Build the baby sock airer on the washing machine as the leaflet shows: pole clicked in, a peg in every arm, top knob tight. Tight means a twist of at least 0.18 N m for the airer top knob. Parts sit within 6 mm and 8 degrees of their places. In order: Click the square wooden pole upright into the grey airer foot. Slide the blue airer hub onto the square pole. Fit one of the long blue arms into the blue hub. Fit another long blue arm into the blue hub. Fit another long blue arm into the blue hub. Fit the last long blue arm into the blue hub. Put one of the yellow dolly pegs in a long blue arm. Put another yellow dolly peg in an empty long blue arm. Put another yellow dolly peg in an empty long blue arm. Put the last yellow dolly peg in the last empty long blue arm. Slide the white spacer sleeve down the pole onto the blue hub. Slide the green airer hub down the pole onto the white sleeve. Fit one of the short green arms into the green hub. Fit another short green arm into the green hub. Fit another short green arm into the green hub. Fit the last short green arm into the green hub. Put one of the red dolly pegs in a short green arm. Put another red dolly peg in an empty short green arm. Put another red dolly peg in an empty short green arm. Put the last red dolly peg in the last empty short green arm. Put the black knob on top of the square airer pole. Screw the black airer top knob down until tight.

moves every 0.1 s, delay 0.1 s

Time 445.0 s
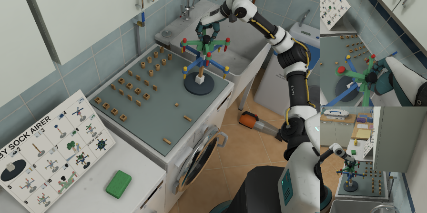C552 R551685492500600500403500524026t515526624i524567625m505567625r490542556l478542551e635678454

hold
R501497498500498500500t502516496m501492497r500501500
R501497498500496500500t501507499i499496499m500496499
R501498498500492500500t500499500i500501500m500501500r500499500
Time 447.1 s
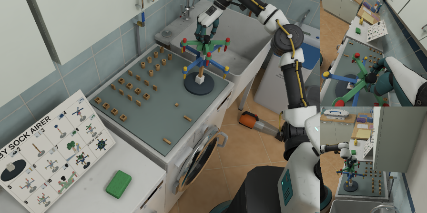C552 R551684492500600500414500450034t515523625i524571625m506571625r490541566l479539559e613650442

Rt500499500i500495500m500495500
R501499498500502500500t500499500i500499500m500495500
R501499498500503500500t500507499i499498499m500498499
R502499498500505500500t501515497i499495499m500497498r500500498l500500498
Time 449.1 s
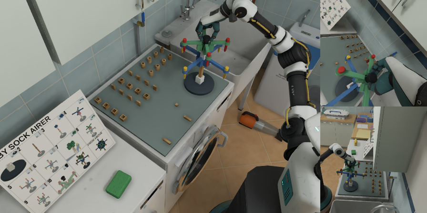C552 R551684492500600500403500524027t514526625i524567626m506567626r490542556l478542551e635678454

R501499499500488499500t500496500i500504500m500504500
R501499499500480499500t500493500i500507500m500507500r500499502l501498502
R502498499500472500500t500495500i500505500r500501504l500499503
R501498499500468501500m500503500r500499505l500500504
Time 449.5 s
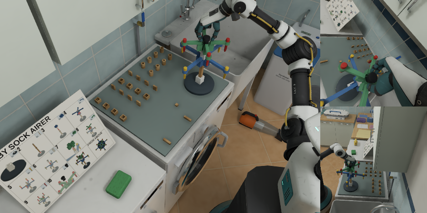C552 R552685492501600500400501507037t514521625i524572626m506572626r490541558l478541552e636668451

R500497499500468501500t501500500l500500503
R500497498500470501500r500500502l500500503
R499497497500472501500r500500502
R500498497500481501500r500500502
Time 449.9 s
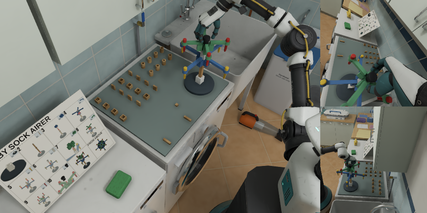C552 R552684492501600500407501464042t515519625i524575626m506576626r490540563l478540557e623652444

Rr500500502l501500501
Rr500500502l501499502
hold
R502499497
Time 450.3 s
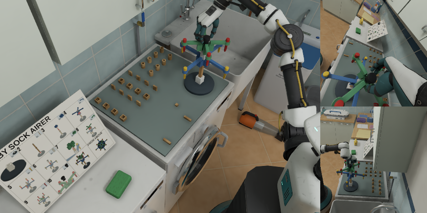C552 R551684492500600500414500449042t515519625i524575626m506576626r490540565l479540559e613650442

Rt500506500i500494500m500494500
R501499497500501500500
Rt500505500i500494500m500494500
R502499497500502500500t500502500i500494500m500494500
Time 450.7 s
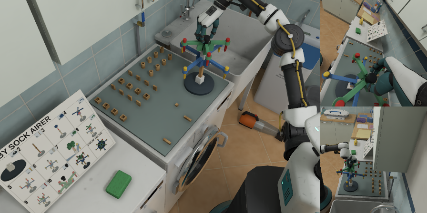C552 R551684492500600500414500450033t515523625i524571626m506571626r490540566l479539560e614650442

R502499497500502500500t500500499i500494500m500494500
R502499497500502500500t500503499i499498499m500498499
R502499498500503500500t501511498i499496499m500497498r500500499l500500499
R503498499500506500500t502518496i499494498m500494497r500500497l500500497
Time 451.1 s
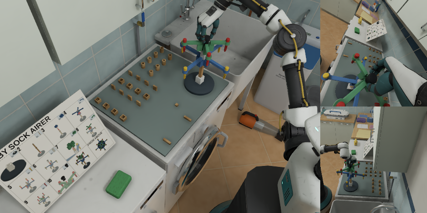C552 R551684492500600500412500452029t515523624i524566626m506567626r490540566l479539560e616650443

R503498498500511500500t502519496i499492498m500492497l501500497
R503499498500520500500t502518495i499490497m500491496r500500497
R502499498500527500500r500500497l501501498
R502499498501531500500m499490496l500500498
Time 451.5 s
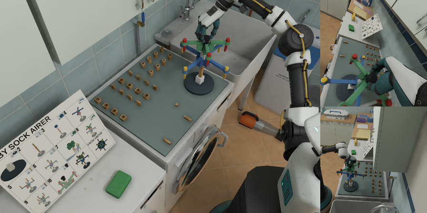C552 R552685492501600499406500466026t514526624i524567626m506568625r490540563l479539557e624653445

R501499498501533500500t504516496r500500497l500500498
R501499498501534500500l500500498
R501498498500529500500m500489497r500501497l500501498
R500498498500516500500
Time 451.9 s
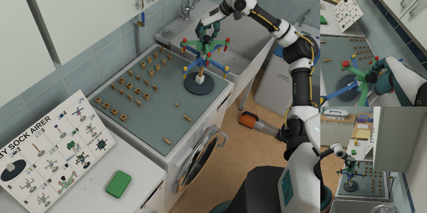C552 R552685492500600500401500510026t514527624i525567626m506568625r490540559l479540554e636672452

R501498498l500501498
Ri498490497r499501499
hold
Rt502514497i498492498m500492497r500501499
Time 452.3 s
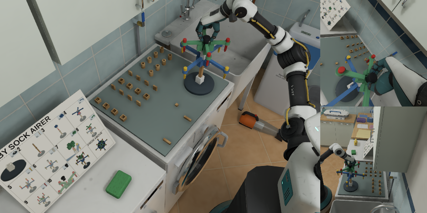C552 R551684492500600500403500524026t515526624i524567625m506567626r490541557l478541552e635679454

R501498498500499500500t501505499i499497499m500497499r501500500
R501498498500496500500t500499500i500501500m500501500
R502498498500492500500t500497500i501503500m500503500
R502499498500487500500t500496500i501505500m500505500
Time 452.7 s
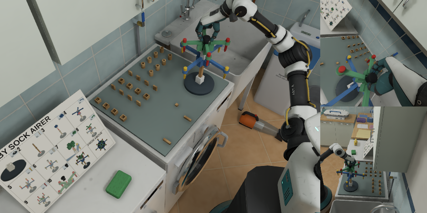C552 R551684492500600500402500521029t515524624i524568626m506569626r491541557l478541551e635677454

R502499499500479500500t500493500i500507500m500507500r499499502l500499501
R502499499500471500500t500496500i499505500r499499506l500498505
R501497499500467500500i499502500m500502500l500499504
R500497498500468501500r500500503
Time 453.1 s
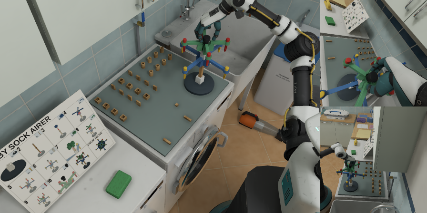C552 R552685492501600499401501488042t515519624i524575626m506576626r490540561l478540555e634664449

R499497498500469501500r500500502l500500502
R499498498500473501500r500500502
R499497497500484501500r500500502
R500498497500494501500r500500502l501500502
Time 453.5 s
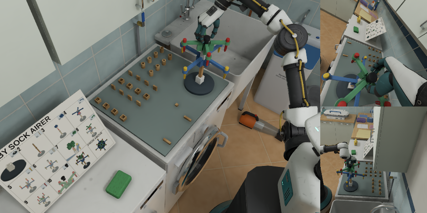C552 R551684492501600500413501451042t515519624i524575626m506576626r490540564l478539557e616650443

Rr500500502
hold
Rl500500501
hold
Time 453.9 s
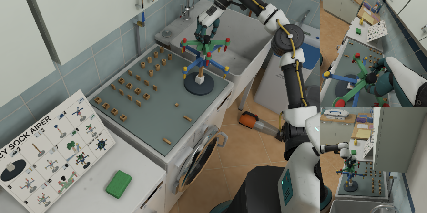C552 R551684492500600500414500449042t515519624i524575626m506576626r490540566l479539559e613650442

hold
R502500497
hold
R502499497
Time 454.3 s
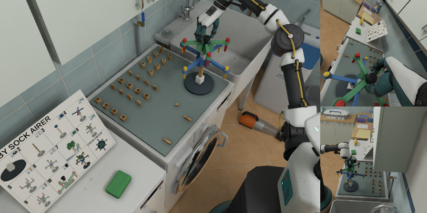C552 R551685492500600500414500449042t515519624i524575626m506576626r490540566l478539560e614650442

hold
hold
R501498498501501500500t500505500i500494500m500494500
hold
R502498498500502500500t500505500i500494500m500494500
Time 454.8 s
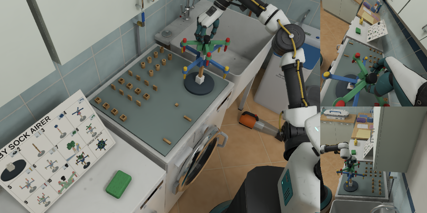C552 R551685492500600500413500450036t515521624i524572626m506572626r490540566l478539560e614650442

Rt500504500i500494500m500494499
R501499497500502500500t500504500i500494500m500494500
R501499497500503500500t501502499i499498499m500498499
R502499498500505500500t501510497i499496498m500496498r500500498l501500499
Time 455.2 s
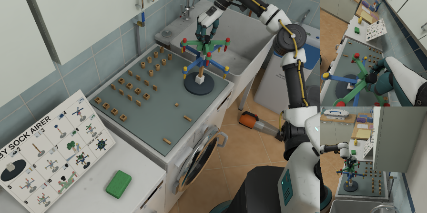C552 R551685492500600500412500452028t514523625i524566626m506567626r490540566l478539560e615650443

R502499498500508500500t502517496i499494498m500494497r500500497l501500497
R503499498500516500500t502518496i499492498m500492497r500500497
R503499498500525500500r500500497l500500497
R502499498500529500500t503516496i499491498r500500497
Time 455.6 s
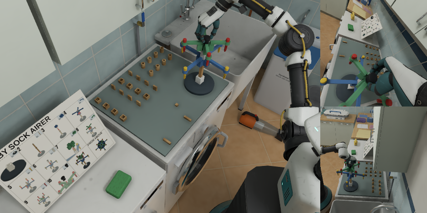C552 R552685492501600500405500467026t514526624i524567625m506567625r490540563l479539557e623652444

R501499498501532500500m500491497r500500497l500500498
R501499498501533500500r500500497l501501498
R501499497501532500500
R500498498500522500500r500501497l500501498
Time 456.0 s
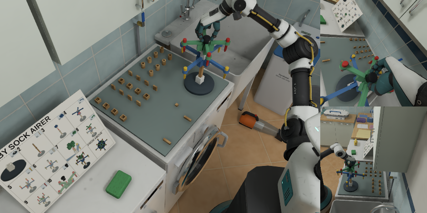C552 R552685492500600500401500511026t514526624i525567625m506568625r490540560l479540554e636669451

hold
hold
Rr500501499l500501498
hold
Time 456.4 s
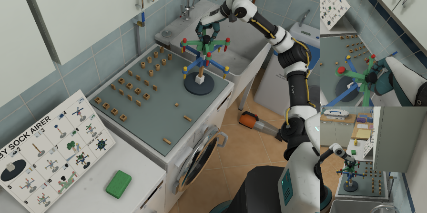C552 R551685492500600500403500524026t514526624i525567625m506567625r490541557l478541552e635678454

R501498498500499500500t502508499i499495499m500495499l500500499
R501498497500497500500t499500500i500499500m500499500r500499501l500499501
R501498498500494500500t500498500i500502500m500502500
R502499498500489500500t500496500i500504500m500504500
R502499498500482500500t501494500i500508500m500507500r500500502l500500502
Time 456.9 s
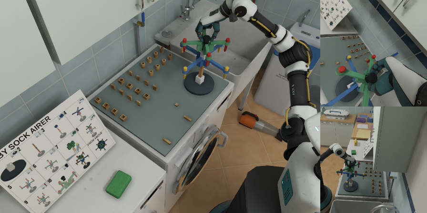C552 R551685492500600500402500520029t514524624i525568626m506569626r491540557l478541552e635676453

R502499499500474500500r500500504l501499504
R501498499500468500500t501498500i499503500r500499504l500499502
R500497498500467501500r500500502l501498503
R499497498500469501500r500500502l501499503
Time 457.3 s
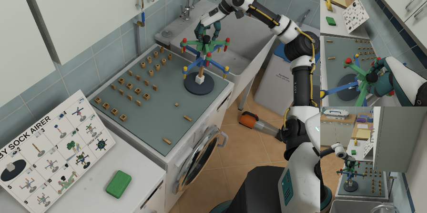C552 R552685492501600499401501487042t515519624i524575626m506575626r491540561l478540555e633660448

R500498498500471501500m500499500r500500502
R500498498501479501500l500500502
R500498497r500500502
Rl500500501
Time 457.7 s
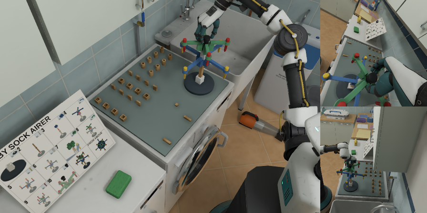C552 R551685492500600500413501451041t515519624i524575626m506575626r491540564l479539558e615650443

Rr499500502l500500501
hold
hold
Rt500504500i500495500m500495500
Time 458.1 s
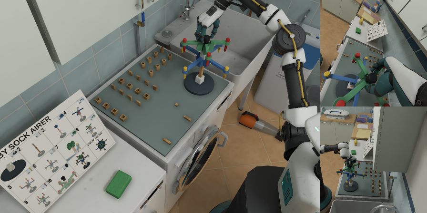C552 R551684492500600500414500450041t515519624i524575626m506575626r490540566l479539559e614650442

R501498498500501500500t500505500i500494500m500494500
Rt500505500i500494500m500494500
R502498498500502500500t500504500i500494500m500494500
R501499497500502500500t500501500i500494500m500494500
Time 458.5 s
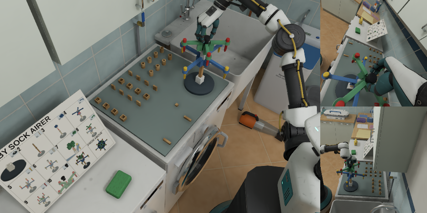C552 R551684492500600500413500450031t515523624i524569626m506569626r490540566l479539559e614650442

R501499497500503500500i500498500m500498499
R502499498500505500500t501508498i499497499m500497498r500501499l500501499
R503499499500508500500t502516496i499495498m500495497r500500497l501501498
R503499498500516500500t502519495i499492497m499492497l501501497
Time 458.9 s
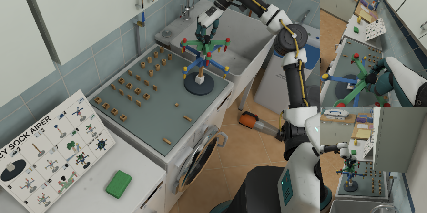C552 R551684492500600500411500454029t515523624i524566626m506567626r490540566l479539559e617650443

R503499498500525500500t502517496r500500497
R502499498500530500500i499490498m500490497r500500497l500500498
R502499498500531500500t503516496r500500497l500500498
R501499498501533500500i498490497r500500497l500500498
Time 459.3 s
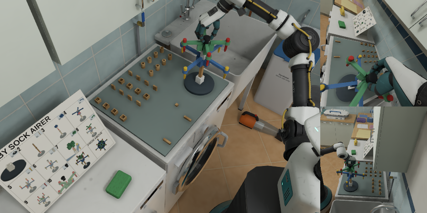C552 R551685492501600499401500483026t514526624i524567625m506567626r490540562l479540556e631658447

R501499498501532500500
R500498498501522500500t504516496m499489496r500501497l501501498
hold
hold
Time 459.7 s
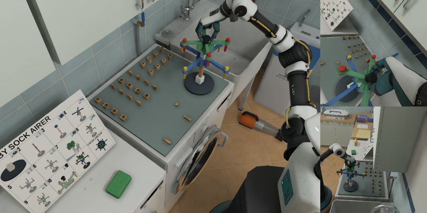C552 R551685492500600500403500523026t514525624i524566625m507567626r490540559l479540553e635678454

Rm500491497r500501499l500501498
hold
R502498498500499500500t501508498i499495499m500495498l500500499
R501498498500497500500t499500500i500499500m499500500r500499501l500499501
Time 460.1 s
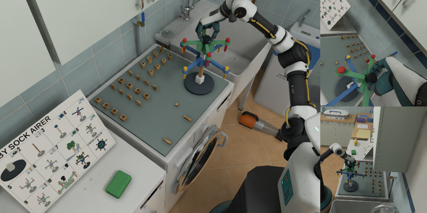C552 R551685492500600500403500524026t515525624i524566625m506567626r490541557l479542551e635678454

R501498498500494500500t500498500i500502500m500502500
R502499498500489500500t500496500i500504500m500504500
R502499498500482500500t500494500i500507500m500508500r500500502l501500502
R502499499499474500500t500496500i500506500m500508499r500500504l501498503
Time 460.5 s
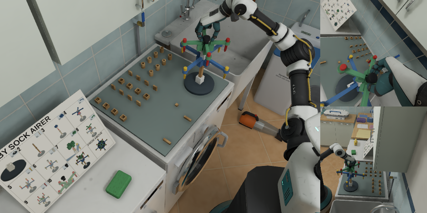C552 R551685491501600500401501512034t515522624i524570626m506570626r490540558l478541552e636674453

R501498499500470500500m500504500r500499504l500499505
R500497498500468501500m501500500r500500502
R500497498500469501500m500499500r500500502l500500503
R499497498500471501500m500499500r500500502
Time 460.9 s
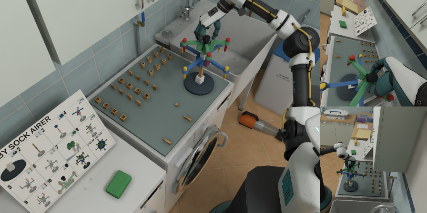C552 R552685492501600500404501471042t515519624i524575626m506576625r490540562l478539557e629656446

R499498497500479501500r500500502l500500502
R500498497500489501500r500500502
hold
Rr500500502
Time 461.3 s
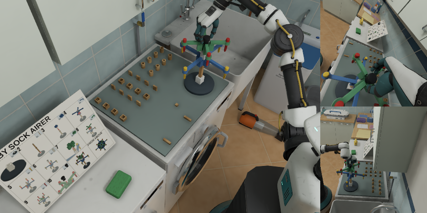C552 R551684492500600500414500449042t515519624i524575626m506575625r490540565l478539559e613650442

R502499497l501500500
R501500497500501500500t500505500i500494500m500495500
hold
R502499498500502500500i500494500m500495500
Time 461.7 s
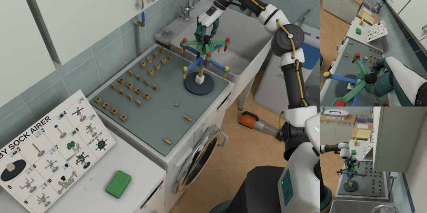C552 R551685492500600500414500449036t515521624i524572626m506572626r490540566l479539559e613650442

Rt500504500i500494500m500495500
R502498498500502500500t500499500i500494500m500495500
R502498497500503500500i500499500m500494500
R502499497500503500500t501505499i499497499m500498499r500501499
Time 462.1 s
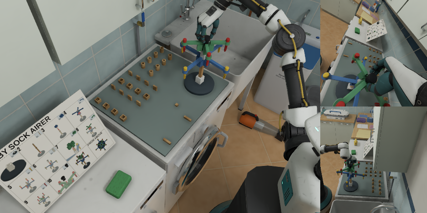C552 R551685492500600500413500452030t515522624i524567626m506567626r490540566l479539559e615650443

R503499498500505500500t501512498i499494498m500496498r500500498l500500498
R503499498501509500500t502517496i499491497m500493496r500500497
R503499498500519500500t501512497i499493498m500493497r500500497l501500497
R502499498500526500500t502511498r500500497
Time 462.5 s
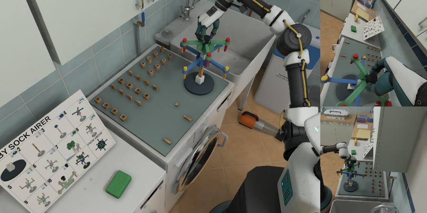C552 R551685492500600500408500461027t514525624i524566625m506567625r490540564l479539558e620651444

R502499499500530500500t502512497i499491498m499492497r500500497l501500498
R502499498501532500500t503515497m499491497r500500497l500500498
R502499498501534500500t503514497r500500497l500500498
R501498498501531500500i498489497m500490497r499500497l500500498
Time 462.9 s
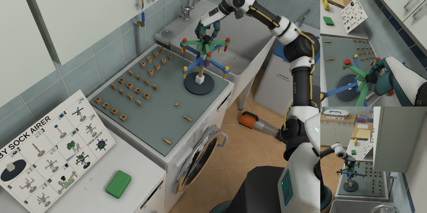C552 R552685491500600500400500502026t514526624i524567626m506568625r491540560l479539555e635665450

R500498498500519500500l500501498
R501498498
Ri498490497r500501499l500501498
hold
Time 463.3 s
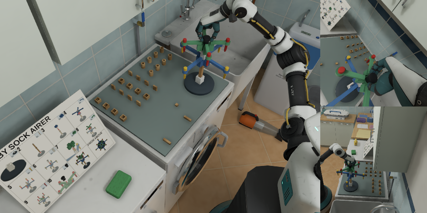C552 R551685491500600500403500524026t514525624i524566626m506567625r490540558l479541552e634680454

Rt502513497i499491498m500492497
Rt501506499i499496499m500496499
R502498498500497500500t500499500i500501500m500501500r500499500l500500501
R502498498500493500500t500497500i500503500m500502500
R502499499500488500500t500496500i500504500m500504500
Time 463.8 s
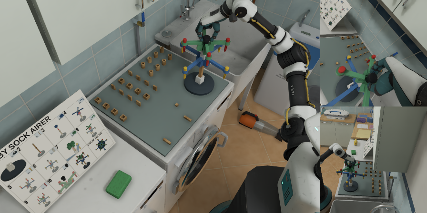C552 R551685491500600500402500521029t514524624i524568626m506569626r490540557l478541552e634679454

R502499499500480499500t500493500i500508500m500507500r500500503l501499502
R502499499500473500500t501496500m500507499r500500504l501499504
R501497498500469501500i500503499m500503499r500501506l500499503
R500497498500468501500
